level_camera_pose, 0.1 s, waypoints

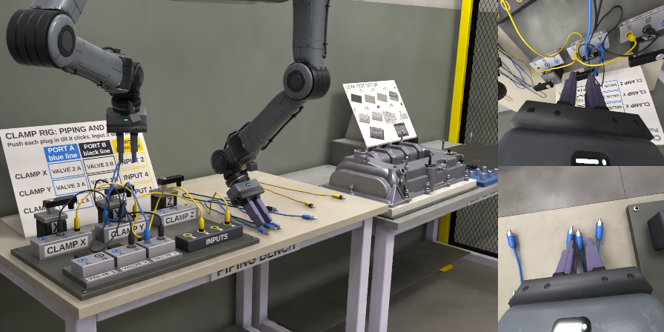R 51 517 1566, 53 71 -47, -66 0 -75, 21. L -297 312 1437, -5 97 22, -98 0 -21, 20. Base. Camera 537, 1 22 97, 100 -2 0
R513629641553571453434500425021 L426578609495597522402500479020 B500500500

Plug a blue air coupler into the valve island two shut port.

R515629640553571453434500425000 L426578609495597523402500479020
